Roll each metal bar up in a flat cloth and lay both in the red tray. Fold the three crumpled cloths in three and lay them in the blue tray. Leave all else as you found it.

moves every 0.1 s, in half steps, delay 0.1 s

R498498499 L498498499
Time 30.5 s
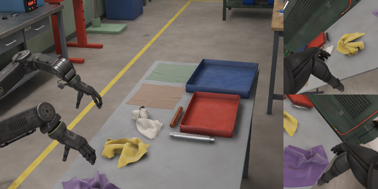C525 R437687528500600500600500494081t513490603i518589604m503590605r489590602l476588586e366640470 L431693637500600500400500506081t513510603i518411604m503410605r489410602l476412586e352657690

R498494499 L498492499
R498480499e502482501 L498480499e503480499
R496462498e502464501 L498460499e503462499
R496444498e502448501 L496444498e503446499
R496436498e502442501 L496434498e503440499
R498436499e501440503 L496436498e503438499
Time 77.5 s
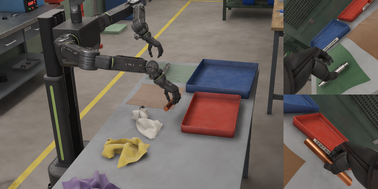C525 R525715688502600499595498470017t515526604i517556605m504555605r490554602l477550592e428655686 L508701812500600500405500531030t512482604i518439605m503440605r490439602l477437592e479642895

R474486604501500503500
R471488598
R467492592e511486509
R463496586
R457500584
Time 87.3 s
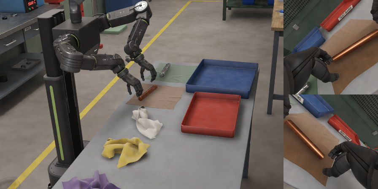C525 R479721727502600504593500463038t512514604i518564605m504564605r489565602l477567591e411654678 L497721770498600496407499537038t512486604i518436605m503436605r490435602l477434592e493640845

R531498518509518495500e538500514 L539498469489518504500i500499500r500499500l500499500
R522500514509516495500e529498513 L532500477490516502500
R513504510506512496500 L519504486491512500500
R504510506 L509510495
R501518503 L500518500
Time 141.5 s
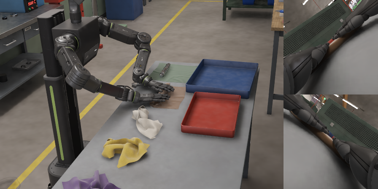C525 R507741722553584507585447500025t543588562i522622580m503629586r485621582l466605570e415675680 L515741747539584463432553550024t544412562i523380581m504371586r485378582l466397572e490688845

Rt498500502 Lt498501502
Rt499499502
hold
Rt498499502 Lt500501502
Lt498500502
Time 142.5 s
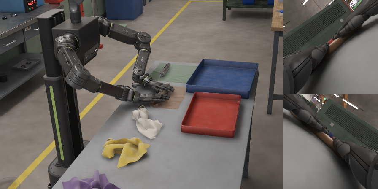C525 R507741722553584507585447501024t542588562i522622580m503629586r485621582l466605570e415675680 L515741747539584463432553550024t545412562i523380581m504371586r485378582l466397572e490688845

Rt500499502
Rt499499502
Rt499499501
Rt497500501 Lt496500502
Rt499499501 Lt498501502
R503502499t500499502 L506504501
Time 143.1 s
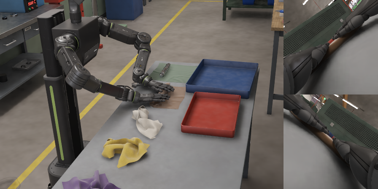C525 R507741722553584507585447500024t542588562i522622580m503629586r485621582l466605570e415675680 L515741747539584463432553550024t545412562i523380581m504371586r485378582l466397572e490688845

R509502495 L512504498
R516502494t501499502 L517504496
R518502493t499499502 L519504495t498500502
R518502493e517496505 L522504494t496500502e501492487
R518502495 L522502494t497500502
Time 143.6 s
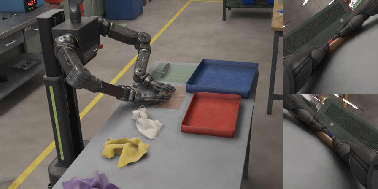C525 R508741722553584507585447500025t544588562i522622580m503629586r485621582l466605570e416675681 L516741747539584463432554550025t545413562i523380581m504371586r485378582l466397572e490688845

R518502493t497500501 L522502494
R518502493 L522502494t496500502
R518502493 L520502494t498501502
R518502493 L520502494
R518502493 L519502495
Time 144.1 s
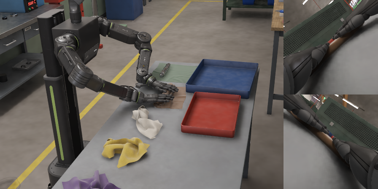C525 R512741720553584507585447501025t543588562i522622580m503629586r485621582l466605570e418674682 L520741745539584463432553550024t545412562i523380581m504371586r485378582l466397572e490687843

R518502493 L519502495t496499502
R518502493t498500501 L522502494t496499501
R518502493 L522502494t497500501
R518502493 L522502494
R518502493 L519502495
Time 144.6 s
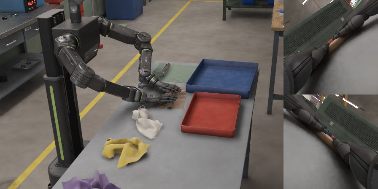C525 R516741719553584507585447501025t543588562i522622580m503629586r485621582l466605570e420675683 L524741744539584463432553550024t545412562i523380581m504371586r485378582l466397572e490687841

R518500495 L519502495t497500501
R518500495 L520502494t496499501
R515500496 L517502496
hold
hold
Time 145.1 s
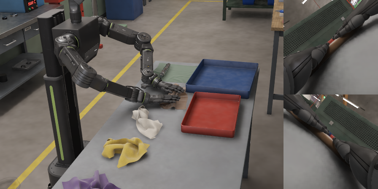C525 R520741717553585507585447501025t542588562i522622580m503629586r485621582l466605570e422675684 L528741742539584463432553550024t544412562i523380581m504371586r485378582l466397572e490687840

Lt498501502
hold
hold
L502502501t497500501
R500498500 L502500501t498500501
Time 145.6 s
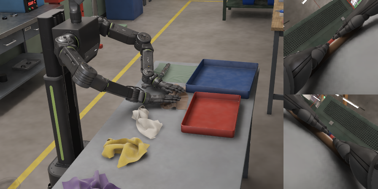C525 R520741717553585506585447501025t542588562i522622580m503629586r485621582l466605570e422675684 L528741742539584463432553550025t544413563i523380581m504371586r485378582l466397572e490687840

R498488499 L501488503e505484498
R497476501 L500476504
R497464503t500501500e502468494 L498466504
R496460505t503500500e502464494 L496460505502498501500t503500500
R496458505502506505500t503500499e506458496 L495458507502494505500t504500499
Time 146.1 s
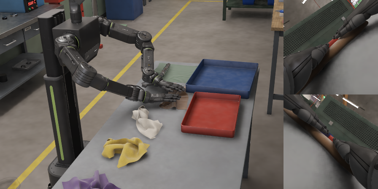C525 R520738717553585506585447501025t541588563i522622580m503629586r485621582l466605570e422673683 L529738742539585464431553550025t542413563i523380581m504371586r485378582l466397572e491684840

R497458503502512510500t504499499 L497458507502488510500t503500499
R497458503503518512500 L500460511503484512500t501500499
R497458503505518513500 L501460513503482512500
R497460503504520515500 L501458518505480513500
R495460502504520515500 L502458520504480515500
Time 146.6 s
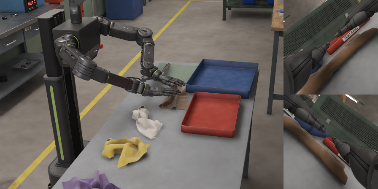C525 R520730717549587504587452492025t546587562i522622580m503629586r485621582l466605570e423664683 L528730744537587468425548545025t546413563i523380581m504371586r486378582l466397572e493679841

R497460503504520515500e510464507 L503460523504480515500e506466502
R497460503504518515500 L505460528504480515500e506466507
R497460503504518515500 L506460531505482513500e506466507
R497460501504518515500 L505460533505482513500e506468511
R497460501503520512500 L506460535505482513500
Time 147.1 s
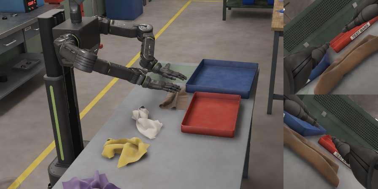C525 R519722717540592501590461479025t546587562i522622580m503629586r485621582l466605570e425656684 L529722749531592476415539535025t546413562i523380581m504371586r486378582l466397572e494672842

R497462503503518512500e509476508 L506462535503482512500
R497472503 L504474526502486510500
hold
L499494506
hold
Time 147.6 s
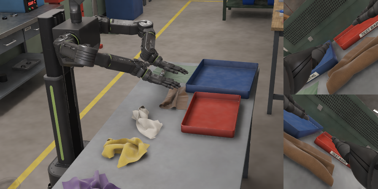C525 R518716717533594500590469468025t546587562i522622580m503629586r485621582l466605570e426651685 L530716754527594481409531526025t546413562i523380581m504371586r486378582l466397572e495668844

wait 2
Lt504502501i500502502
Lt517517510i499505506m500506506r500502502
Lt518542526i497517516m500516513r501509509l502503503
Lt499566538i496526520m499526516r503519515l504505506
Lt462578534i496526517m499530514r503525516l508511511
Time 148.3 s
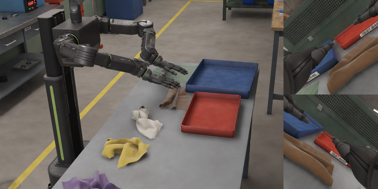C525 R518716717533594500590469468025t546587562i522622580m503629586r485621582l466605570e426651685 L530716755526595481408531526033t561427571i522385587m504377591r486381585l467398572e495667844

Lt450563519i498517509m500520508r503517510l508510510
Lt463536505m500513504r501512505
Lt481516498m500507501r501508503
Lt492506498l501503502
Rt504498502i500498503m500500501
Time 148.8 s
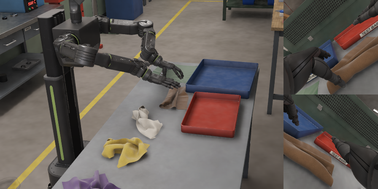C525 R518716717533594500590469468025t546587562i522622580m503629586r485621582l466605570e426651685 L530716755526595481408531526081t517507605i518412605m503408606r489407601l476411585e495667844

Rt517483511i499490511m500494506r500498503
Rt518458526i497479518m500484513r501491509l502497504
Rt499434538i496472520m500469517r503479517l505491510 Lt500501500
Rt462422533i497480513m500474512r504475516l508486514
Rt450437518m500481507r503483510l507489510
